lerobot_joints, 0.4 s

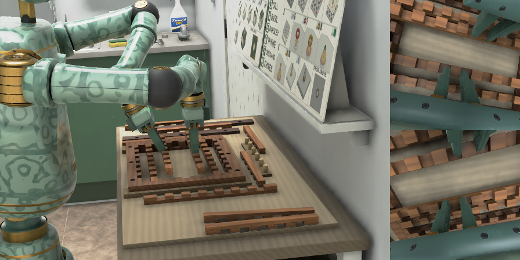R joints 93 14 -93 91 116 -102 -71, 478 -13 70, 1 2 -100, 1 100 2, 20. L joints 113 10 -118 128 86 -87 151, 389 25 70, 44 -3 -90, -1 -100 2, 20. Torso joints 304. Base. Camera 300 -1679 606, 10 95 -28, 99 -12 -5
{"right_j1.pos": 93.3, "right_j2.pos": 14.2, "right_j3.pos": -93.1, "right_j4.pos": 90.7, "right_j5.pos": 116.2, "right_j6.pos": -101.7, "right_j7.pos": -71.3, "right_grip.pos": 18, "left_j1.pos": 113.4, "left_j2.pos": 9.8, "left_j3.pos": -118.4, "left_j4.pos": 128.2, "left_j5.pos": 85.9, "left_j6.pos": -86.9, "left_j7.pos": 150.8, "left_grip.pos": 18, "t1.pos": 303.5, "forward.pos": 0.0, "left.pos": 0.0, "turn_left.pos": 0.0}

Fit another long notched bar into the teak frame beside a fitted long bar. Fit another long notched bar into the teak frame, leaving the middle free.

{"right_j1.pos": 92.6, "right_j2.pos": 14.9, "right_j3.pos": -92.8, "right_j4.pos": 91.2, "right_j5.pos": 114.9, "right_j6.pos": -100.9, "right_j7.pos": -71.7, "right_grip.pos": 0, "left_j1.pos": 112.8, "left_j2.pos": 9.6, "left_j3.pos": -118.7, "left_j4.pos": 127.7, "left_j5.pos": 85.2, "left_j6.pos": -86.9, "left_j7.pos": 150.9, "left_grip.pos": 0, "t1.pos": 303.6, "forward.pos": 0.2, "left.pos": 0.0, "turn_left.pos": 0.0}
